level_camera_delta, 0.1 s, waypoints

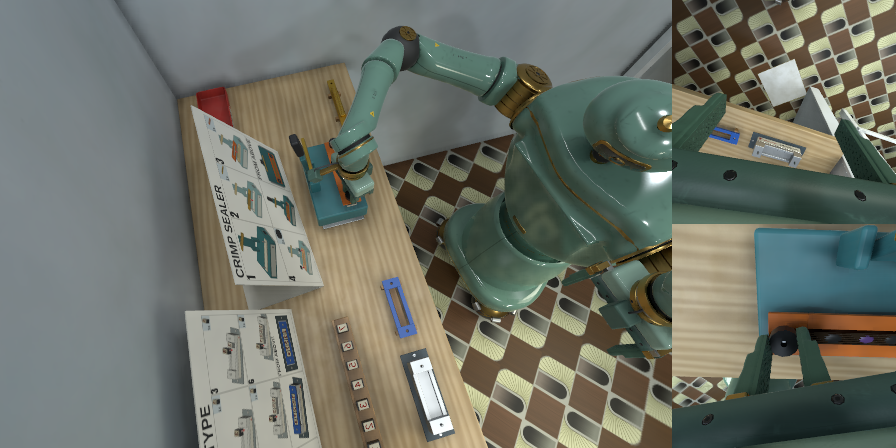R 23 779 392, -1 100 0, -50 0 87, 26. L 415 598 77, 0 100 0, 39 0 -92, 110. Base. Camera 876, -2 93 37, 100 2 0

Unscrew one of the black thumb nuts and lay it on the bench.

R502500499501444499474 L500500500500500500500 B500500500
